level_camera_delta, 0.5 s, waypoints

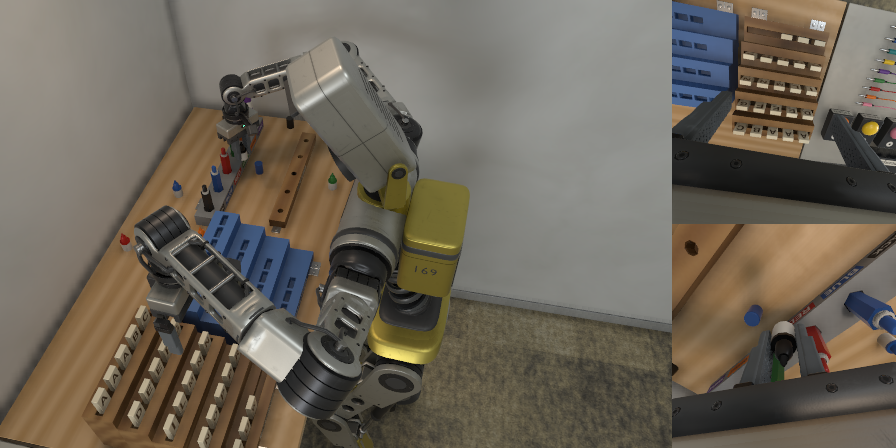R -263 1051 1218, 0 100 0, -65 0 -76, 25. L -238 798 513, 0 100 0, -26 0 -97, 110. Base. Camera 1159, 0 74 67, 100 0 0

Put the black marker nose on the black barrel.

R439456389499462500476 L500500500 B500500500
